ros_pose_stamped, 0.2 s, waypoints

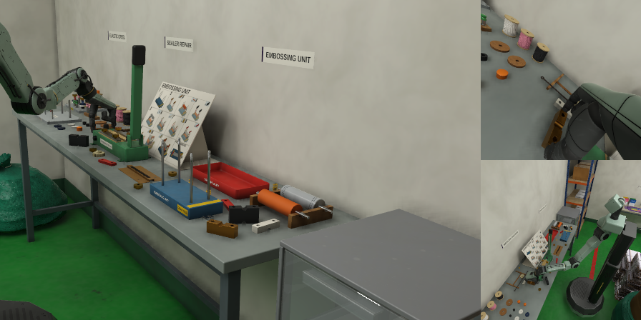R 555 518 48, 0 0 -100, 96 27 0, 49, tips 20 8 149, 18 100 150, 8 53 77, -13 50 69. Base. Camera 92 -1760 534, 43 86 -26, 90 -44 3
pose: {position: {x: 0.5552, y: 0.5179, z: 0.0481}, orientation: {x: -0.603, y: -0.798, z: 0.000, w: 0.000}}
gripper: {position: 0.0493}
thumb: {thumb_x: 0.0199, thumb_y: 0.0079, thumb_z: 0.1489}
index: {index_x: 0.0182, index_y: 0.0997, index_z: 0.1498}
middle: {middle_x: 0.0078, middle_y: 0.0528, middle_z: 0.0771}
ring: {ring_x: -0.0132, ring_y: 0.0497, ring_z: 0.0690}
base: {forward: 0.0000, left: 0.0000, turn_left: 0.000}

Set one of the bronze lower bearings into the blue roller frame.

pose: {position: {x: 0.5320, y: 0.5189, z: 0.0751}, orientation: {x: -0.582, y: -0.813, z: 0.003, w: 0.004}}
gripper: {position: 0.0348}
thumb: {thumb_x: 0.0212, thumb_y: 0.0508, thumb_z: 0.1409}
index: {index_x: 0.0242, index_y: 0.0578, index_z: 0.1400}
middle: {middle_x: 0.0078, middle_y: 0.0544, middle_z: 0.0755}
ring: {ring_x: -0.0137, ring_y: 0.0502, ring_z: 0.0678}
